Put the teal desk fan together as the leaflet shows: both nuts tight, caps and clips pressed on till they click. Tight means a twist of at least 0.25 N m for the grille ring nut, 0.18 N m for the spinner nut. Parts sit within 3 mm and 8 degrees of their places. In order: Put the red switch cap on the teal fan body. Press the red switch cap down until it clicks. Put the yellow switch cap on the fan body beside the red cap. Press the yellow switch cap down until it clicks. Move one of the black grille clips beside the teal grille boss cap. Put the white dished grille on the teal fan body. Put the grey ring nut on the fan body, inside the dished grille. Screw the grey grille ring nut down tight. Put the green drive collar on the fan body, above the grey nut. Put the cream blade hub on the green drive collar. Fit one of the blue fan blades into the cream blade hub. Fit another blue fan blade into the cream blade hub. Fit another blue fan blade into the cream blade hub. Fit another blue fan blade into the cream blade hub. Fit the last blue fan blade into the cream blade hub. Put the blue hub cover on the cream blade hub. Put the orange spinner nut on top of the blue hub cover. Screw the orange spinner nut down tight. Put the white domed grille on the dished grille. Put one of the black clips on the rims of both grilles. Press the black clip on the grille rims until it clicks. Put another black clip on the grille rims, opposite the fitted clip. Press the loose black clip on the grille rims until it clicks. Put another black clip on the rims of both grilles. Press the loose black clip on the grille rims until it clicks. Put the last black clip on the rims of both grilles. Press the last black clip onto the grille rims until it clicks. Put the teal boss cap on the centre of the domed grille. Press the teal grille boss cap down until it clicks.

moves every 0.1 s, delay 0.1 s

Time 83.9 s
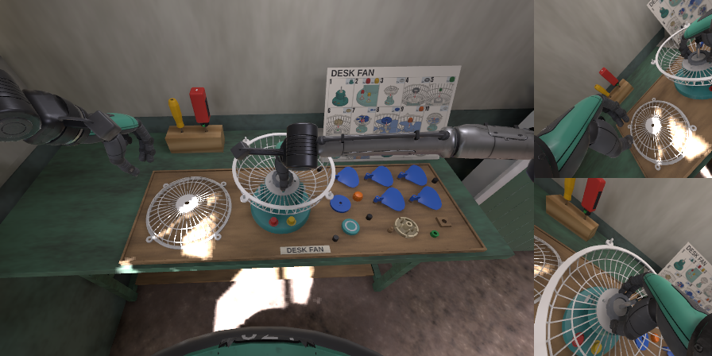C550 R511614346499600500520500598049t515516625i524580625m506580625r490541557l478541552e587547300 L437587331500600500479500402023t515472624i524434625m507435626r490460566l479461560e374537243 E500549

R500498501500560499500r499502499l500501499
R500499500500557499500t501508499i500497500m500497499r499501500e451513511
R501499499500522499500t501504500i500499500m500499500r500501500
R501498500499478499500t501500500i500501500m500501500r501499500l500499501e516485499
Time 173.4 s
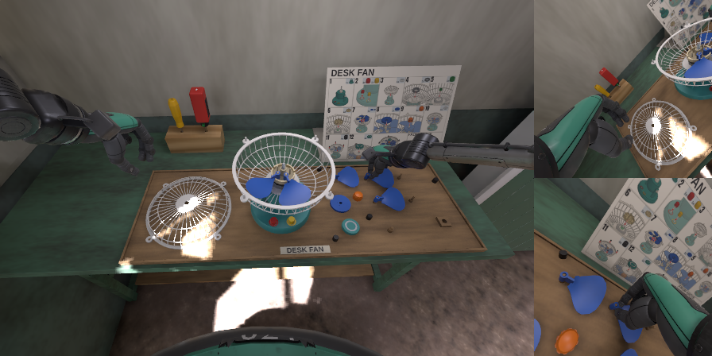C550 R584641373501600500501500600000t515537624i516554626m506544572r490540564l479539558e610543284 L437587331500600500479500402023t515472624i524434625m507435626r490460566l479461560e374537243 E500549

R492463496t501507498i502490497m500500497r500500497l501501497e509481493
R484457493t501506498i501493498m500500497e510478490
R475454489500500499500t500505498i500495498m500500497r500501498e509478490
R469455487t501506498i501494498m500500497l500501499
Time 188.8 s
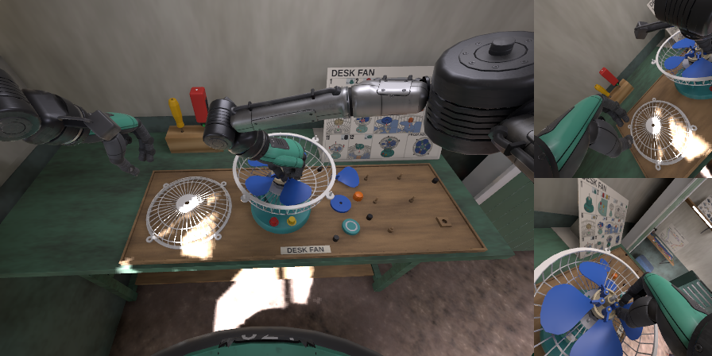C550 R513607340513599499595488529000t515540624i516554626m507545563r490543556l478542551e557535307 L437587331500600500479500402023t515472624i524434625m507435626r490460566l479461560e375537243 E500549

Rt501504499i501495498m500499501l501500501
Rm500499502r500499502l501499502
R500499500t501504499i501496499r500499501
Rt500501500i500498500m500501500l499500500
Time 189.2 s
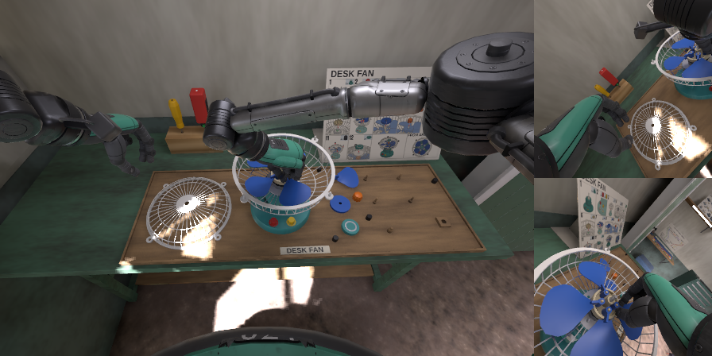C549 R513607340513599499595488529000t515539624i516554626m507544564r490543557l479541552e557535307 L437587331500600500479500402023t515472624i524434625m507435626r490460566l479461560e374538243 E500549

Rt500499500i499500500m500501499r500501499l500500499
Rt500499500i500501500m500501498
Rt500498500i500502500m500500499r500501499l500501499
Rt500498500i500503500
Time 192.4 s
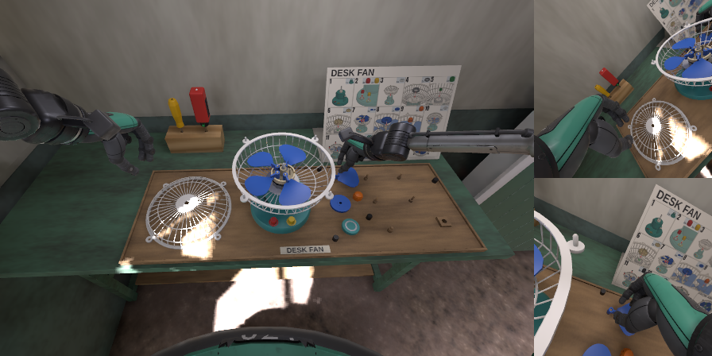C550 R556633371475597500503501600006t515532624i516562625m507544574r490540566l479539559e606540288 L437587331500600500479500402023t515472624i524434625m507435626r490460566l479461560e374538243 E500549

hold
R499501500500500500500
R500500500
hold
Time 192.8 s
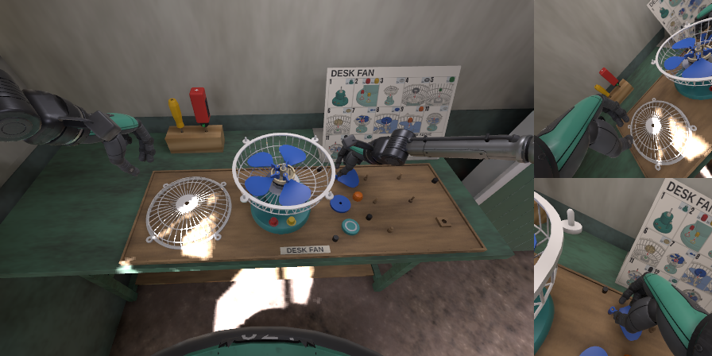C549 R557636372474597499499500600006t515532624i516562625m507544574r490540566l479539559e605541289 L437587331500600500479500402023t515472624i524434625m507435626r490460566l479461560e374538243 E500549

hold
R500507501
R499513501t500502500i500498500
R499516500t500505500i500496500
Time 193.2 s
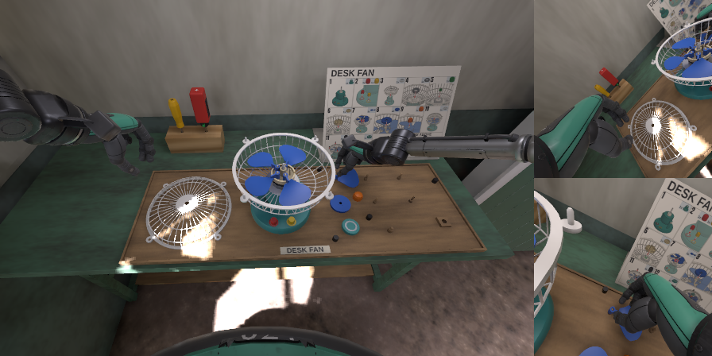C550 R557637373474597499499500600006t515532624i516562625m507544574r490540566l479539559e604543289 L437587331500600500479500402023t515472624i524434625m507435626r490460566l479461560e374538243 E500549

R500514500i500495500
R500509500t500504500i500495500
Rt500504500i501495500
Rt500504500i501495500
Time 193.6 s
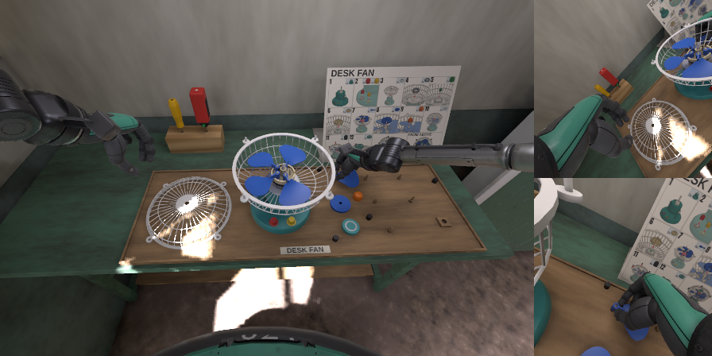C550 R556642373474597499499501600000t515536624i516557626m507544574r490540566l479539559e603545290 L437587331500600500479500402023t515472624i524434625m507435626r490460566l479461560e374538243 E500549

Rt500499500i501495500
Rt500503499i500497499r500500499
Rt501508497i501493497m500500498r500500497l500500498
R500499500t501510497i501492496m500500497
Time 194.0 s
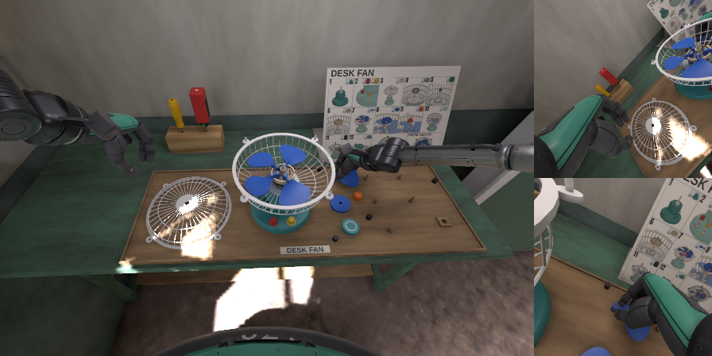C550 R556642373474597499499500600000t515537625i516553626m507544574r490540566l479539559e603545290 L437587331500600500479500402023t515472624i524434625m507435626r490460566l479461560e374538243 E500549

R500489499t502513497i502492497m500500497r500500497l501500497
R500476499500501500500t501511497i501493497m500500497r500500497
R498462498t501506499i501494498m500500497r500500497l501500498
R496454496500501500500i501492497m500500497r500500497l500500498e513475490
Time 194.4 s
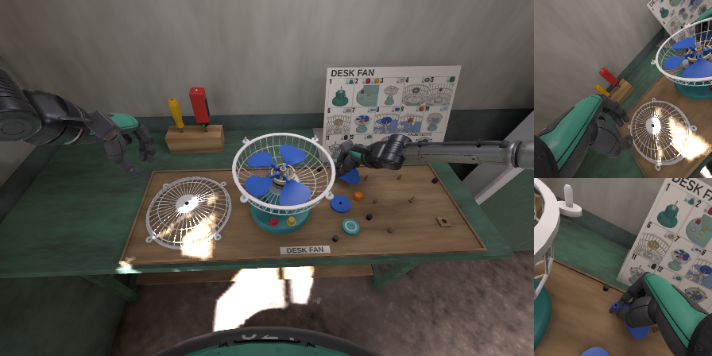C550 R556636372474597500500500600000t515540624i516554626m507544570r490540562l479540556e606541288 L437587331500600500479500402023t515472624i524434625m507435626r490460566l479461560e374538243 E500549

R493448494500501499500m500500497r500501498e512473490
R490446491500502499500t502507498i502491497m500500497r500501498l500501498e512475488
R486446488500502499500t502509497i502490497m500500497r500501498e510475489
R483447486t502511496i502489496r500501498l500501498e508479489
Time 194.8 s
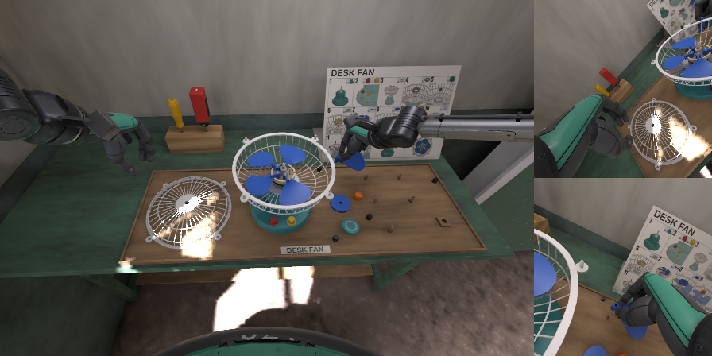C550 R553615370475597501503499600000t515539625i517554626m507544566r490541560l479540554e612530283 L437587331500600500479500402023t515472624i524434625m507435626r490460566l479461560e374538243 E500549

R477451483499501499500t502511496i502488495m500501498r500501498e505482492
R471456479499501499500t502512496i502486495m500501498l500501498e501484496
R463467475500502498500i501487495r500501498e496486502
R457478472e492488507
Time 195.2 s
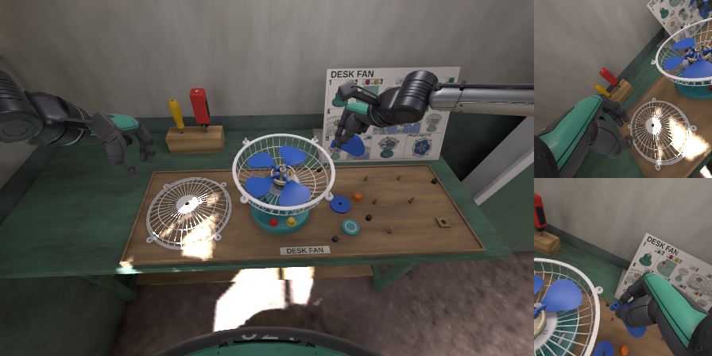C549 R543597362476597502504499600000t515540624i518554626m507545564r490541557l478541552e612525281 L437588331500600500479500402023t515472624i524434625m507435626r490460566l479461560e374538243 E500549

R454490471499501499500m500500499r499501499e485490514
R454499471499501499500
R460510475
R469514480500501500500
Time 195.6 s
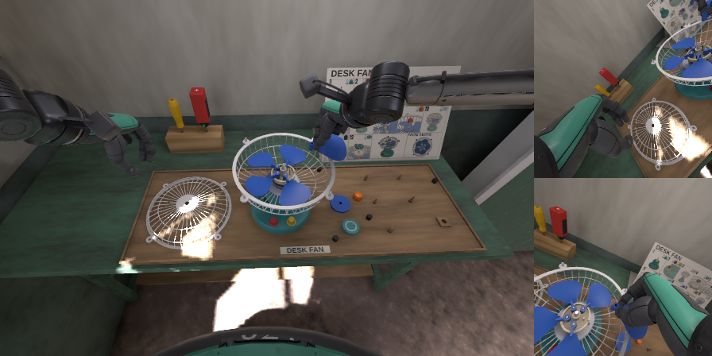C550 R525593350478598502506500600000t515539624i516553626m507545563r490542556l478542551e606522287 L437587331500600500479500402023t515472624i524434625m507435626r490460566l479461560e374538243 E500549

R482518489500501500500
R493518495t502509497i501491497
R499512499t502506498i501494498m500500501r500500501l500500501
Rm500500502
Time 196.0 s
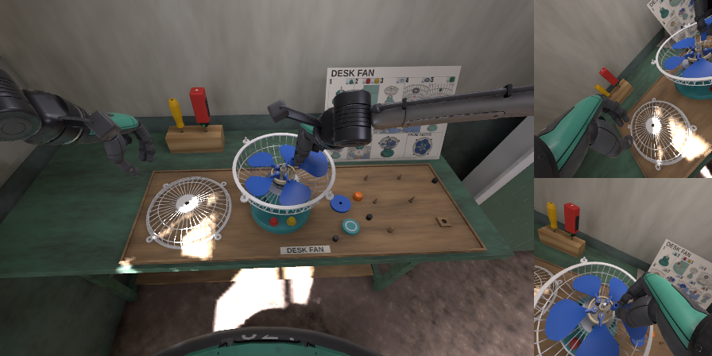C550 R519600346479598502507500600000t515539624i516554626m507545563r490542556l478542551e602525291 L437587331500600500479500402023t515472624i524434625m507435626r490460566l479461560e374538243 E500549

Rm500499503r500500502l501499502
hold
hold
R498501500501500498500
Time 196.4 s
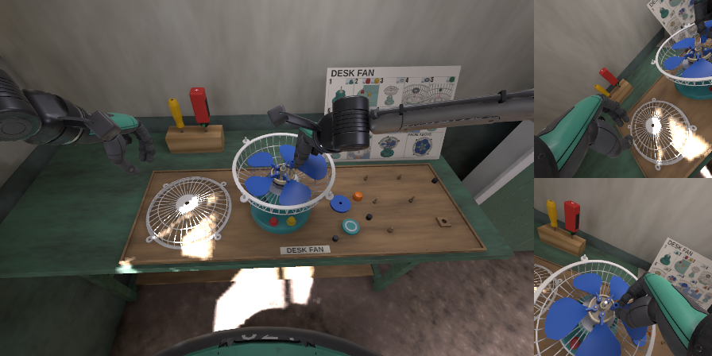C550 R519600346478598502507500600000t515539624i516554626m507544566r490542558l479541553e602525291 L437587331500600500479500402023t515472624i524434625m507435626r490460566l479461560e374538243 E500549

R497503500502500495500
R496505500502500494500
R497505500502500495500e490497507
R498505500
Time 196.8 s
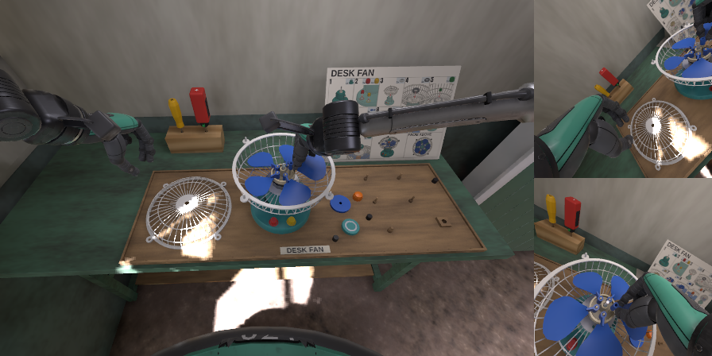C550 R518602346485599504507497600000t515539624i516554626m507544566r490542558l479541553e599525293 L437587331500600500479500402023t515472624i524434625m507435626r490460566l479461560e374538243 E500549

R499505500m500500501r500499501l500500501
R500507499
R500506500
R500506500
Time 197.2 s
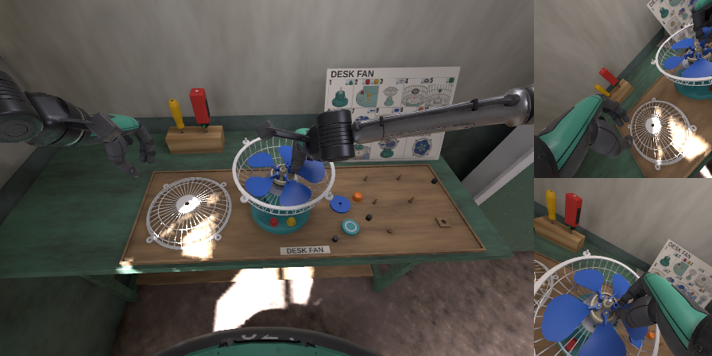C549 R517605346486599505507496600000t515539624i516554626m507544567r490541559l478541554e598526294 L437588331500600500479500402023t515472624i524434625m507435626r490460566l479461560e374538243 E500549

R500506500
R500505500
R500499500i501492497
Rt502507498i501491497m500500499r500501499l501500499
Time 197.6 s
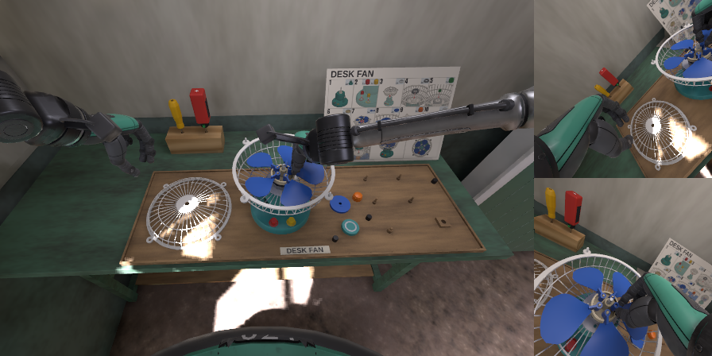C549 R518606347486599505507496600000t515539624i516554626m507544567r490541559l478541554e598527295 L437587331500600500479500402023t515472624i524434625m507435626r490460566l479461560e374538243 E500549

hold
hold
hold
hold
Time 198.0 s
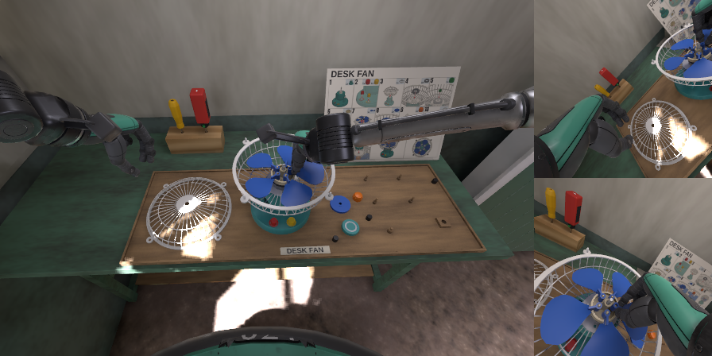C549 R518606347486599505507496600000t515539624i516554626m507544566r490542559l479541553e598527294 L437588331500600500479500402023t515472624i524434625m507435626r490460566l479461560e374538243 E500549

R500500499t502506499i501493498r500500499
R500502500500498500500
R500504500500495501500r500500501
R500503500500495501500t502506498m500500501r500500501l500500501
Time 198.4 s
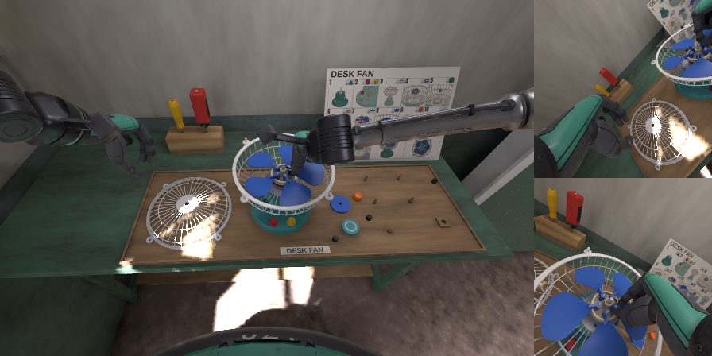C549 R518607347485599504504496600000t515539625i516554626m507544566r490542558l479541553e599527294 L437588331500600500479500402023t515472624i524434625m507435626r490460566l479461560e374538243 E500549

hold
R500500500
hold
R500500500500499500500
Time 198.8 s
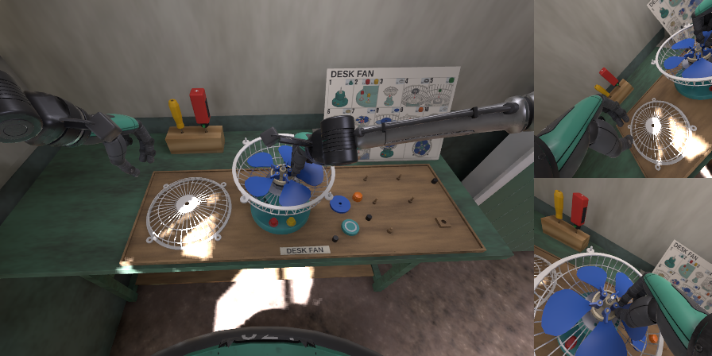C549 R518607347485599504502496600000t515538625i516553626m507544567r490542559l478541554e599527294 L437588331500600500479500402023t515472624i524434625m507435626r490460566l479461560e374538243 E500549

R500500502500492500500
R500500505500484500500
R500500504500486501500
R500499502500493501500
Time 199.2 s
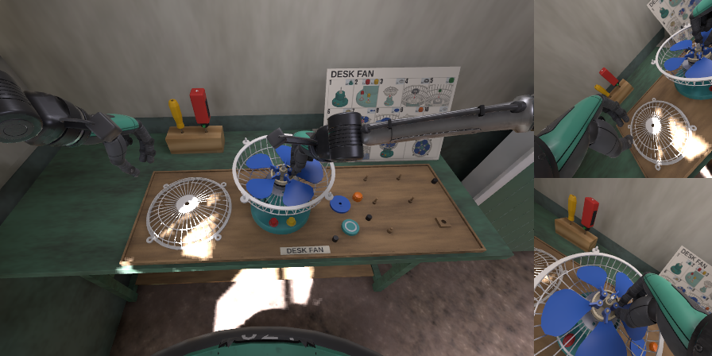C549 R518607348484599502486496599000t515538625i516553626m507544567r490542559l478541554e601527292 L437587331500600500479500402023t515472624i524434625m507435626r490460566l479461560e374538243 E500549

hold
hold
hold
Rt501505499i501495499
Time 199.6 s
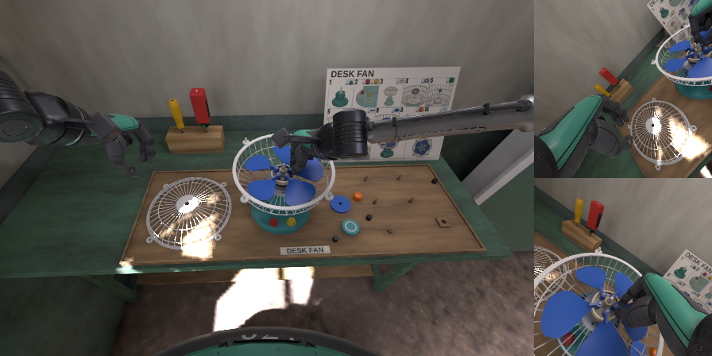C549 R518607348483599501485496599000t515538625i516553626m507544567r490542559l478541554e602527292 L437588331500600500479500402023t515472624i524434625m507435626r490460566l479461560e374538243 E500549

Rt500502500i500498500
Rt500499500i500501500
R499500500t500499500i500501500
Rt501498500i500503500
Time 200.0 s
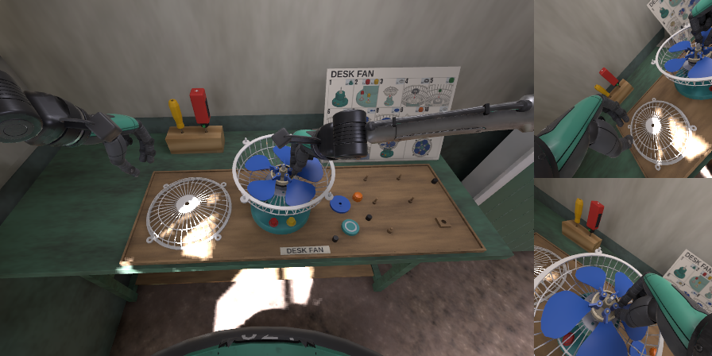C549 R518607348483599502485496599000t515536625i516553626m507544567r490542559l478541554e602527292 L437588331500600500479500402023t515472624i524434625m507435626r490460566l479461560e374538243 E500549

Rt500498499i499505500
Rt501495499i499510500m500500501r500500501l500500501
Rt501495499i498514500m500500504r500500502l500500502
Rt500497500i499509498m500500506r500500503
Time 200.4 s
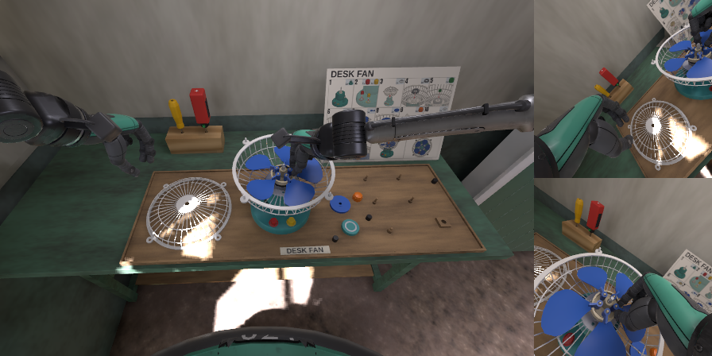C549 R517607348483599501485496599005t515532624i516560626m507544568r490542560l478541555e601527292 L437588331500600500479500402023t515472624i524434625m507435626r490460566l479461560e374538243 E500549

Rt500501500i500502499m500500502r500500503
Ri500497500m500500502l500500502
Rm500500502r500500502
R501499500i500498500r500500502
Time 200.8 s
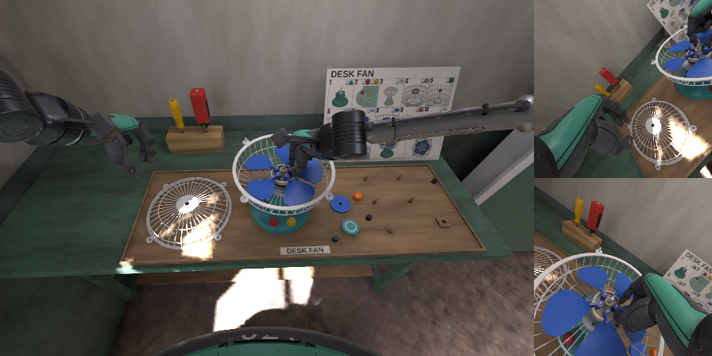C549 R517607348483599501485496599005t515533624i515562626m507544572r490542563l478541557e601527292 L437588331500600500479500402023t515472624i524434625m507435626r490460566l479461560e374538243 E500549

R501494500l500500501
R500487500m499500501r500499501
R500483500r500499501e499487498
R500483499l501499501e499488498
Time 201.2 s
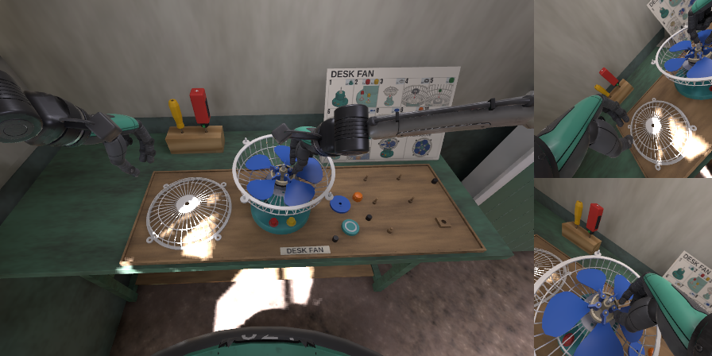C549 R517603348483599502485496599004t515533624i516561625m506544574r490541565l478541558e602524291 L437587331500600500479500402023t515472624i524434625m507435626r490460566l479461560e374538243 E500549

R500489499r500499501
hold
Rl500499501
hold
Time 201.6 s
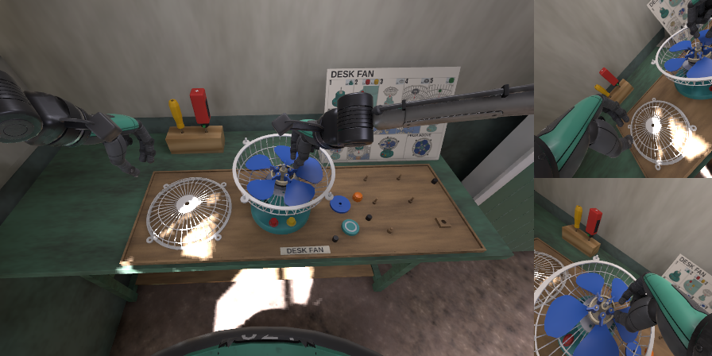C549 R518600348483599502485496599004t515533624i516561625m506544574r490540566l478539559e602523290 L437588331500600500479500402023t515472624i524434625m507435626r490460566l479461560e374538243 E500549

hold
Rt499495501i500507501m500500504
Rt499482503i499521503m499501520
Rt500466501i504533501m499528544
Rt501462498i507535498m499554545
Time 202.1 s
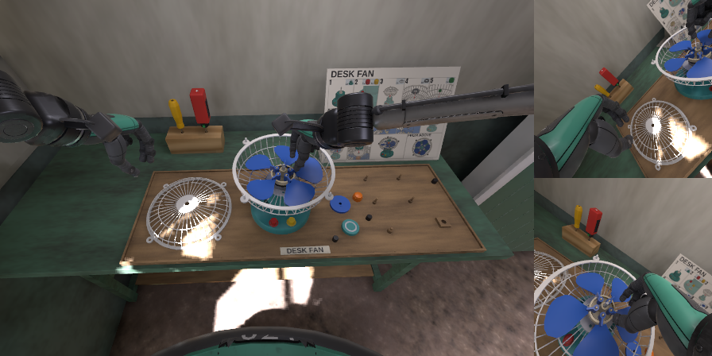C549 R518600348483599501485496599032t514516627i516580628m505546597r490540566l478539559e602523290 L437588331500600500479500402023t515472624i524434625m507435626r490460566l479461560e374538243 E500549

Rt501471496i507524496m501553528
Ri505513497m501537508
Rm501517500
hold
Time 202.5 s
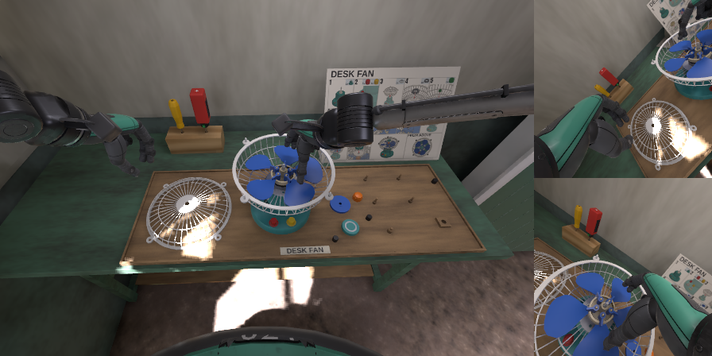C549 R518600348483599501485496599096t515488623i523605624m506603626r490540566l478539559e602523290 L437588331500600500479500402023t515472624i524434625m507435626r490460566l479461560e374538243 E500549

R502499500t500502501i500494501m501497500
R512496502500498499500t500508501i500488501m500489500
R524492503500495498500t500511501i500486501m500488500
R538489505500492497500t500514501i500490500m500489500
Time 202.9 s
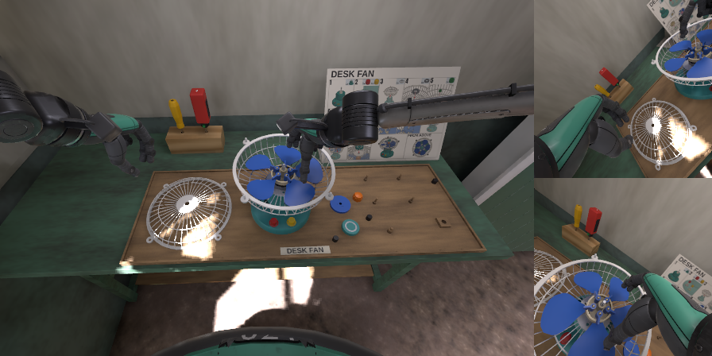C549 R522599348485599501482496598086t515493624i523594626m506595625r490540566l478539559e606522287 L437588331500600500479500402023t515472624i524434625m507435626r490460566l479461560e375538243 E500549

R546490506500491497500i500496500m500495500
R551495507500490497500i500497500m500496500e528508469
R550503506500490497500t499502498i500499500e524509471
R544516504500490496500t500503500i500494500m500494499r500500499l501500499e517515479
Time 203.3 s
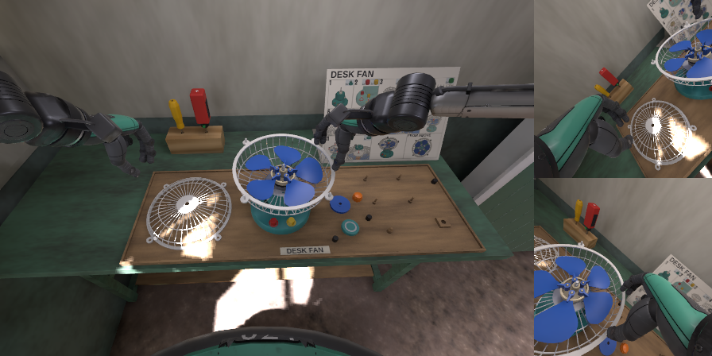C549 R542597351489599500469497595070t515504625i523589626m506589625r490540566l478539559e616524276 L437588331500600500479500402023t515472624i524434625m507435626r490460566l479461560e374538243 E500549

R535528503500490496500t500500499i500499500m500499500r499500500l501500500e511519487
R526539501500490496500t500500499i500501500r500501500e506518495
R518547499500490497500t500499500r500500501e500518502
R510552496501490497500e497521506
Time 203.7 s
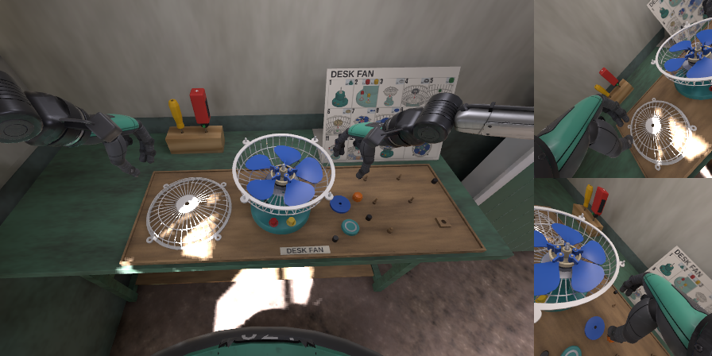C549 R554611352494600499455499589068t515505624i523588626m506588625r490540566l479539559e619531273 L437587331500600500479500402023t515472624i524434625m507435626r490460566l479461560e374538243 E500549

R505553495501490497500
R502551495501490497500
R501550494501490497500
R500540494502492498500
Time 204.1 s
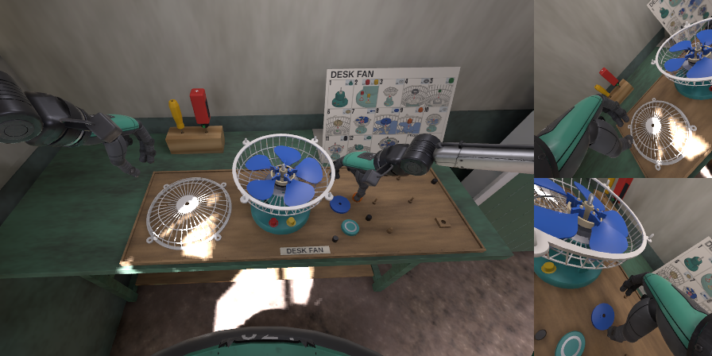C549 R555633350499600499443500582068t515505625i523588626m506588625r490540567l479539559e616539278 L437588331500600500479500402023t515472624i524434625m507435626r490460566l479461560e374538243 E500549

R500528495501495498500
R501515497501497499500
hold
hold
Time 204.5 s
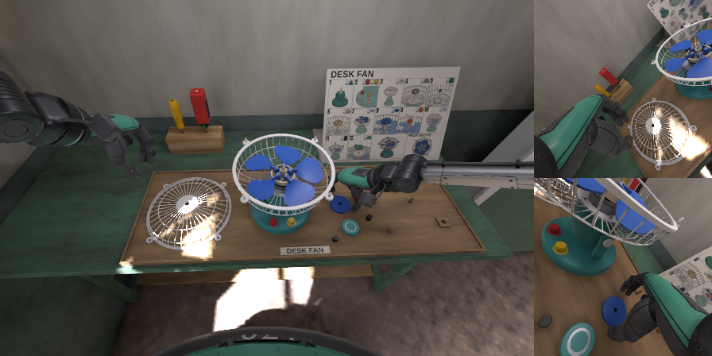C549 R556641349500600500438500579068t515505625i523588626m506588625r490540567l479539559e614542279 L437588331500600500479500402023t515472624i524434625m507435626r490460566l479461560e374538243 E500549

hold
R500505500
R500511500
R499514500
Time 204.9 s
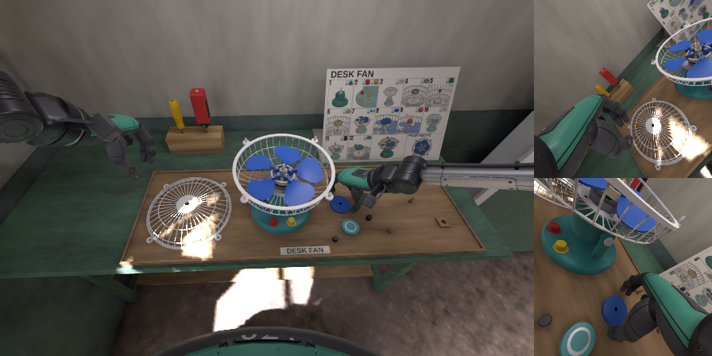C549 R556643349500600500439500579068t515505625i523588626m506588625r490540567l479539559e614543280 L437588331500600500479500402023t515472624i524434625m507435626r490460566l479461560e374538243 E500549

R500512500
R500507500
hold
hold
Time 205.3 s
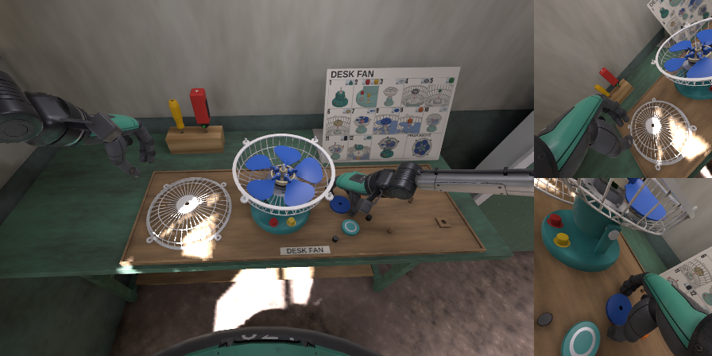C549 R556646349500600501439500579068t515505625i523588626m506588625r490540567l479539559e613545280 L437588331500600500479500402023t515472624i524434625m507435626r490460566l479461560e374538243 E500549

Rt500502500i500498500m500497500
Rt500504500i500496500m500495500
Ri500496500
Rt500504500i500496500m500495500
Rt500504500i500495500m500495500
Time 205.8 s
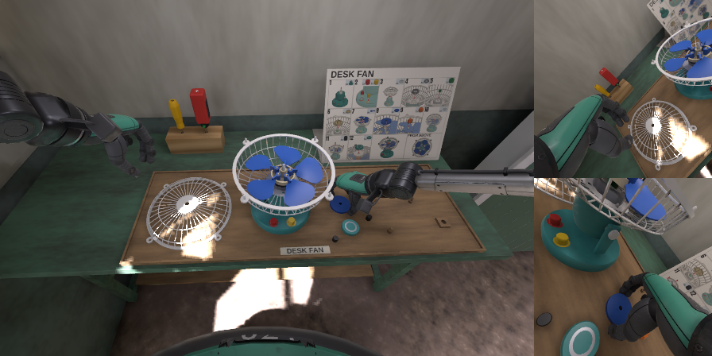C549 R556646349500600501439499579060t515509625i523584626m506584625r490540567l479539559e613545280 L437588331500600500479500402023t515472624i524434625m507435626r490460566l479461560e374538243 E500549

Rt500504500m500495500
Rt500504500i500495500m500495500
Rt500499500i500495500m500501500
Ri500495500m500501500
Rt500501500i500499500m500499500r500500499
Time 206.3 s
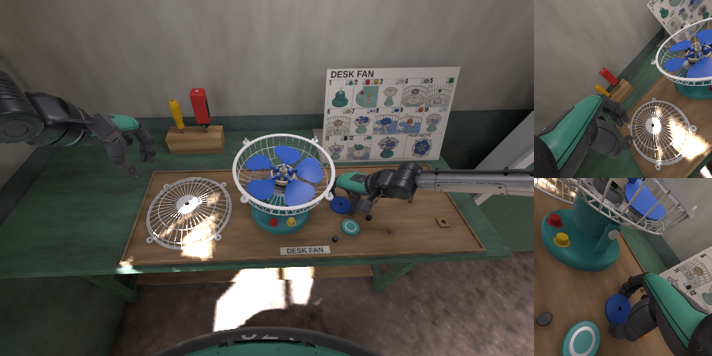C549 R556646349500600501439500579056t515509625i524580626m506581625r490540567l479539559e613545280 L437588331500600500479500402023t515472624i524434625m507435626r490460566l479461560e374538243 E500549

Rt500505500m500497500r500500498l500501499
Rr500500497l500501498
Rr500500497l500500498
Ri500498500l500500498
Rr500501498l500500498
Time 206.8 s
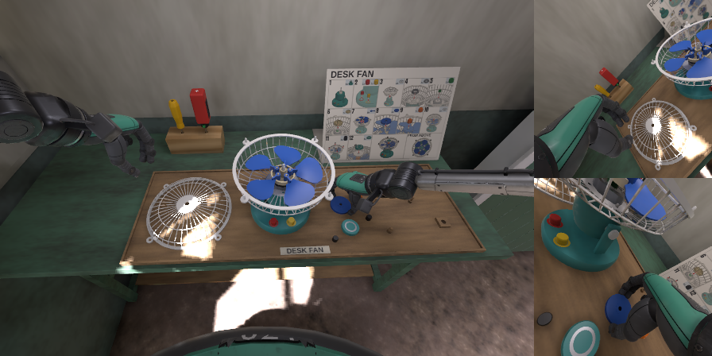C549 R556646349500600501439500579055t515510625i524580626m506580625r490540563l479539557e613545280 L437588331500600500479500402023t515472624i524434625m507435626r490460566l479461560e374538243 E500549

R500499500
R500489500
R500476501
R501461503e511485488
R503452504e513486484
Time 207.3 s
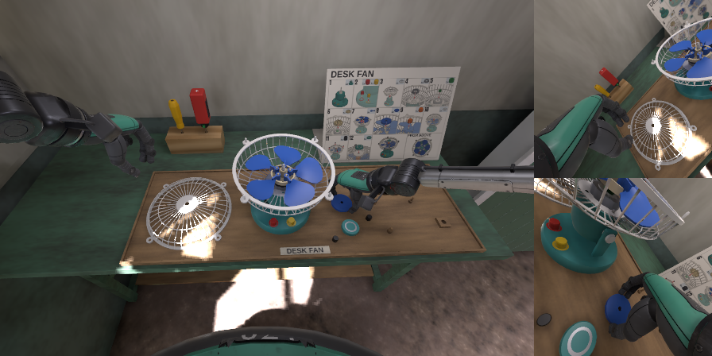C549 R556640349500600501439500579055t515510625i524579626m506580626r490541562l478540556e616541278 L437588331500600500479500402023t515472624i524434625m507435626r490460566l479461560e374538243 E500549

R503446506e512484484
R502445508e508482489
R498444511
R493446511
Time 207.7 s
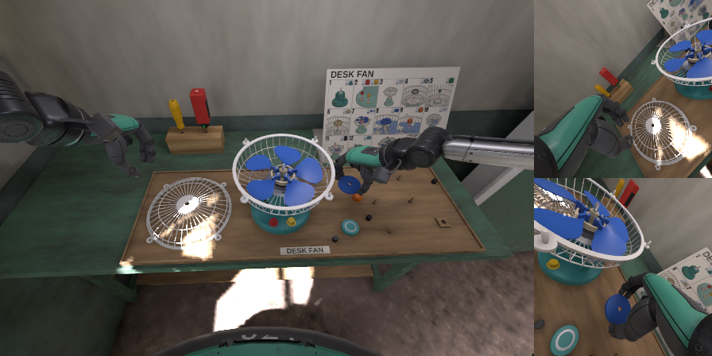C549 R557618352500600501439499579055t515510625i524579626m506580626r490541562l478540556e619535273 L437588331500600500479500402023t515472624i524434625m507435626r490460566l479461560e374538243 E500549

R484449511
R475456510
R463467508
R454477505e480485525
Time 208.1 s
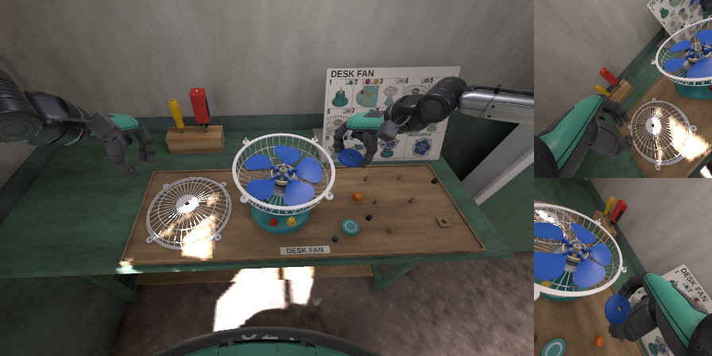C549 R549599356500600501439499579055t515510625i524579626m506580626r490541562l478540556e617529276 L437587331500600500479500402023t515472624i524434625m507435626r490460566l479461560e374538243 E500549

R447488501
R445497498
R446505495500501500500
R449507495e471497526
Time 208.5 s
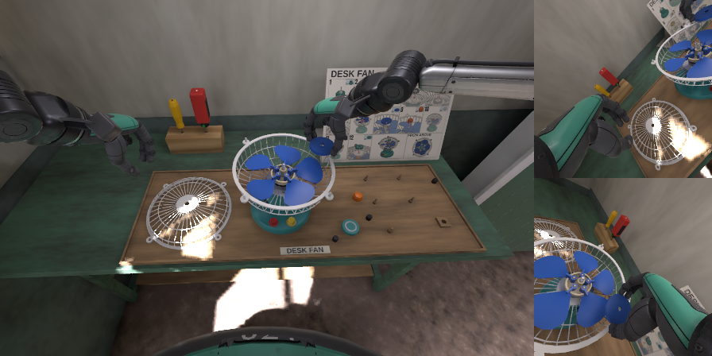C549 R528595356500600500439500579055t515510625i524579626m506580626r490541562l478540556e606526288 L437587331500600500479500402023t515472624i524434625m507435626r490460566l479461560e374538243 E500549

R458507495
R470505496
R485503498
R495501500
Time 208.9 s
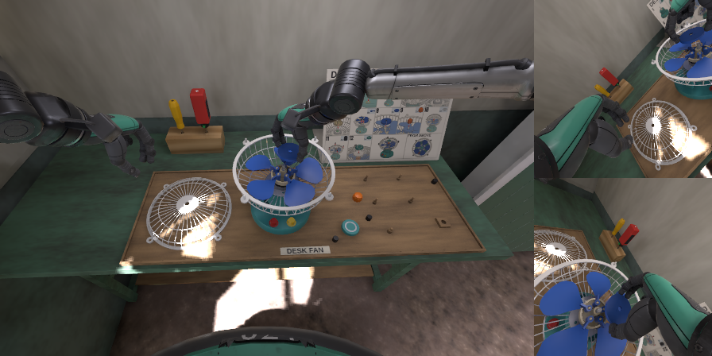C549 R512598354500600500439500579055t515510625i524579626m506580626r490541562l478540556e598526294 L437588331500600500479500402023t515472624i524434625m507435626r490460566l479461560e375538243 E500549

R500500500
hold
hold
R500500498t501504500
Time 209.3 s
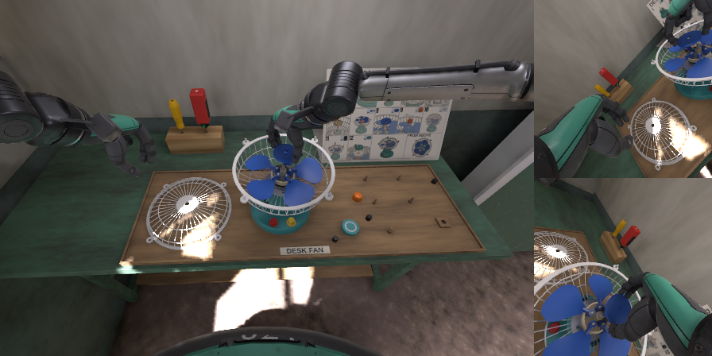C549 R512598354500600500439500579055t515510625i524579626m506580626r490541562l478540556e597526294 L437588331500600500479500402023t515472624i524434625m507435626r490460566l479461560e374538243 E500549

R499500495
R499500494
R499500494501500499500
R499501494
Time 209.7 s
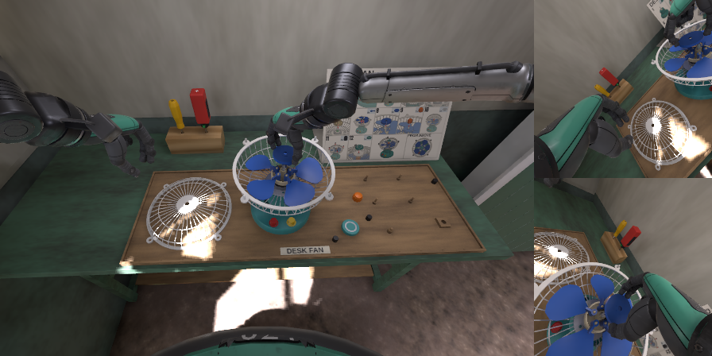C549 R511598352500600500439500579055t516510625i524579626m506580626r490541562l478540556e598526294 L437588331500600500479500402023t515472624i524434625m507435626r490460566l479461560e374538243 E500549

R499501494
R499501494
R499500493
R499500494
